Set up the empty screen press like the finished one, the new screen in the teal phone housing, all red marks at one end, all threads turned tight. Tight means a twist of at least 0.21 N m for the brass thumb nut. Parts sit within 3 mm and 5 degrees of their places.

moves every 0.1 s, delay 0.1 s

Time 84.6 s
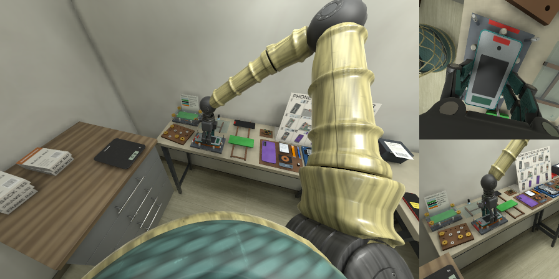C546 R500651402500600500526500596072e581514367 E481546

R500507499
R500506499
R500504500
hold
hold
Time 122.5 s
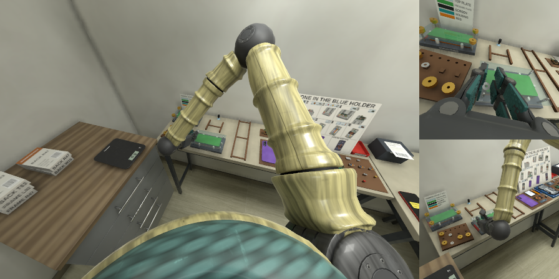C546 R477640399537547580591500458017e535526374 E481546

R495505490
R496505492
R499504497
R501505500
R500506500
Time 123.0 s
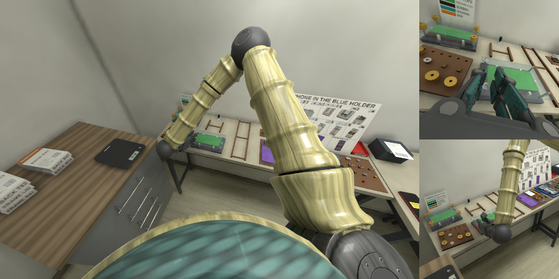C546 R476642396537547580591500458017e532528375 E481546

hold
R500501500500500499510
R500500500500500500505
hold
hold
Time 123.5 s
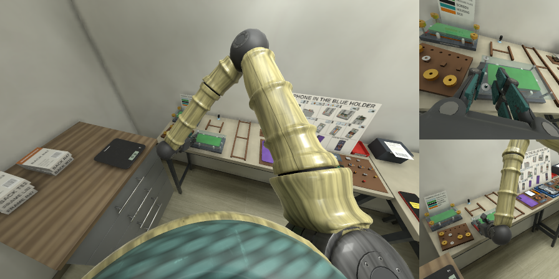C546 R476644396537547580591500458022e532529375 E481546

hold
hold
R496491501500499500500
R489485505500496500500
R472489513500489500500
R454499522500483500500
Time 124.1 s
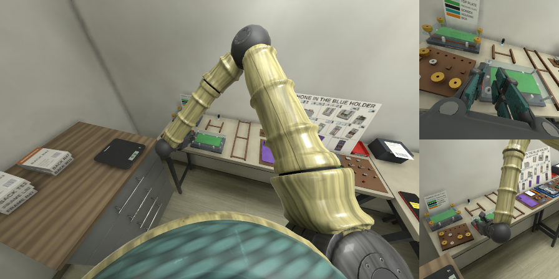C546 R472640398533547582593500462022e532527374 E481546

R443505527500479500500
R440508528500477500500
R442508526500477500500
R448510523500479500500e485508499
R465516516500486501500
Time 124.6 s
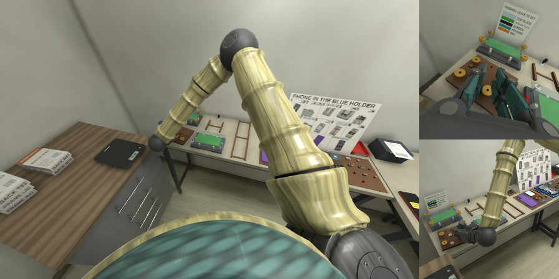C546 R443643412501547588600499499022e523529373 E481546

R483519507500492501500
R495513502
hold
hold
hold
